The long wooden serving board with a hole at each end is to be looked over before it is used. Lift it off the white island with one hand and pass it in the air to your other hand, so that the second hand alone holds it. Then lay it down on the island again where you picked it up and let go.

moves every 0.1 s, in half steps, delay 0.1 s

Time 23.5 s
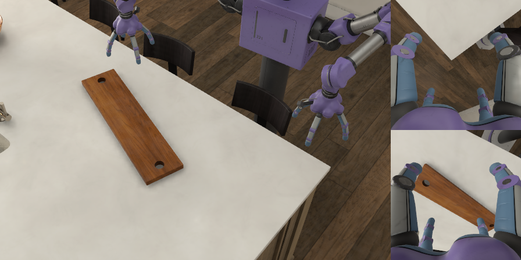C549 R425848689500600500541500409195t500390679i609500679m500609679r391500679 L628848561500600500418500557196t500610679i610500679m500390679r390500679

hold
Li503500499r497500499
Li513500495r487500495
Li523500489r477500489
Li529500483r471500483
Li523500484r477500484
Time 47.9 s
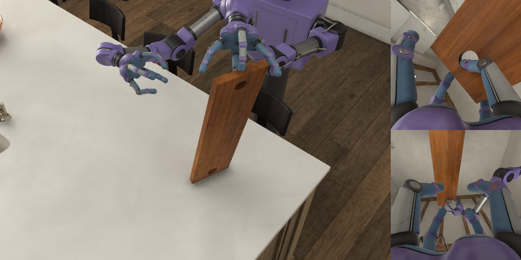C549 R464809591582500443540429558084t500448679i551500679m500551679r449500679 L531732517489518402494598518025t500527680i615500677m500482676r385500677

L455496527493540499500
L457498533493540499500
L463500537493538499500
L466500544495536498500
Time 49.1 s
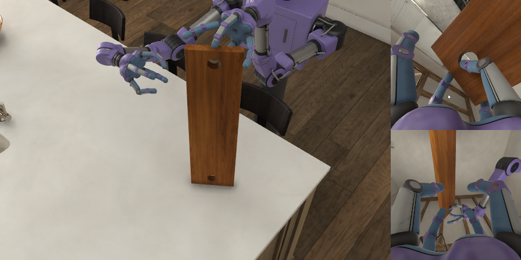C549 R464809591582500443540429558084t500448679i551500679m500551679r449500679 L517730537439507421503600507025t500526680i615500677m501481675r385500677

L501508502t500476486m498524486
L507510506503500497500
L510512509
L509510507502500495500
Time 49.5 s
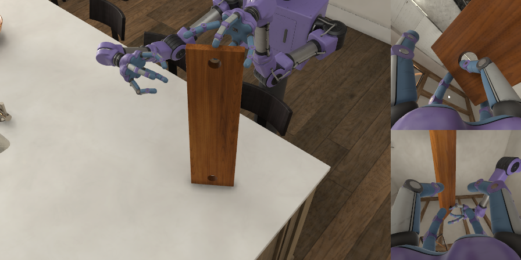C549 R464809591582500443540429558084t500448679i551500679m500551679r449500679 L519730539439507421504600506025t500525680i615500677m500481676r385500677

L501500502508500492500
L497486497513502490500
L499478498511512491500
L504472505507522495500
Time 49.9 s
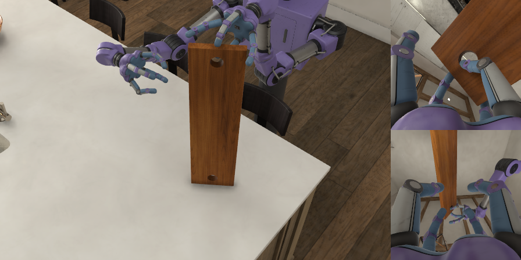C549 R464809591582500443540429558084t500448679i551500679m500551679r449500679 L519729539439514422509599511025t500528681i615500677m500484674r385500677

L508466510504526498500t501471484m499518489
L510460513502528499500t500470484m500518488
L511456515500528500500t500467483
L512458514500528500500
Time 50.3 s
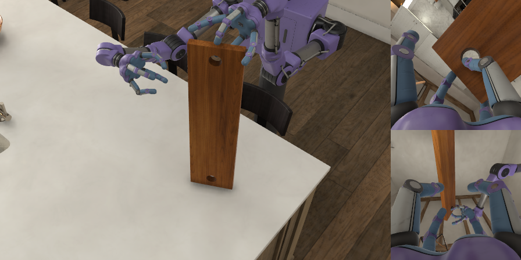C549 R464809591582500443540429558084t500448679i551500679m500551679r449500679 L519725541426519436515598512025t500533682i615500677m500489672r385500677

L510458513500528500500
L510458513498528501500
L510460513498528501500
L509462511500528500500
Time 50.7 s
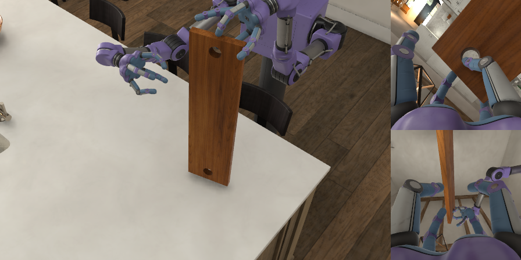C549 R464809591582500443540429558084t500448679i551500679m500551679r449500679 L520719544414520453518598509024t500534683i615500677m499490672r385500677

L509462511500528500500
L511464511501526502500
L508474508501516502500
hold
